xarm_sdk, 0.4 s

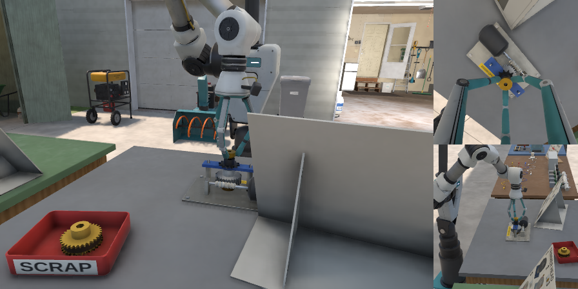R 451 72 109, 0 0 -100, 44 -90 0, 27, tips 0 -20 199, 17 10 199, -18 10 199. Base. Camera 1068 274 340, -89 -34 -31, -37 93 3
arm.set_servo_cartesian([451.0, 72.4, 109.5, 179.9, 0.2, 26.4])
arm.set_gripper_position(133)
arm.move_thumb(0.0, -20.3, 199.1)
arm.move_index(17.2, 10.1, 198.9)
arm.move_middle(-17.7, 9.5, 199.1)
base.move(0.0, 0.0, 0.0)

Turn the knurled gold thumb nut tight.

arm.set_servo_cartesian([450.7, 72.0, 109.6, 179.9, 0.2, 49.5])
arm.move_thumb(0.0, -21.3, 199.1)
arm.move_index(18.1, 10.4, 199.0)
arm.move_middle(-18.0, 10.5, 199.1)
